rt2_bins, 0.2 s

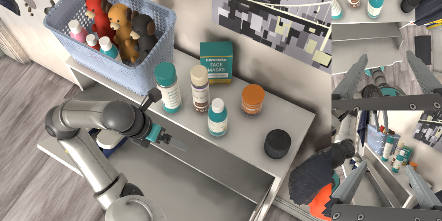R 295 -71 1555, -18 98 -11, 96 20 17, 80. L 189 272 1572, 40 2 -92, 67 -68 28, 80. Camera 203 -140 2555, 0 45 -89, 97 -21 -11

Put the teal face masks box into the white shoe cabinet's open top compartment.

0 128 128 128 128 128 128 0 128 128 128 128 128 128 0
